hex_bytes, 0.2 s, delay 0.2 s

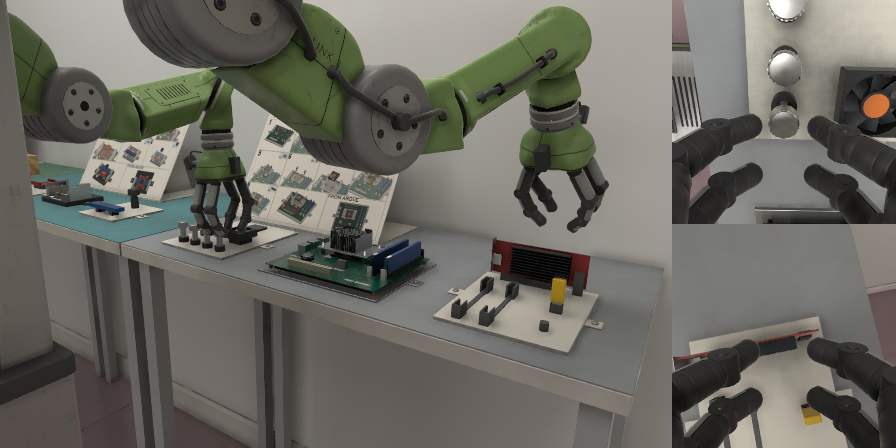R 337 172 742, 30 90 30, 71 0 -71, 30, tips 18 -23 147, 18 23 147, -18 23 147, -18 -23 147. L -210 255 954, 6 100 -4, 57 0 82, 28, tips 18 22 146, 18 -22 146, -18 -22 146, -18 22 147. Base. Camera 1192, 0 25 97, 100 -1 0

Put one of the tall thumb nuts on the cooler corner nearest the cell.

800800800800800800C35800800800800800800800800800800800800800800800800800800CAC8007E680280081E7FF80081E7FF8007D4803800800800
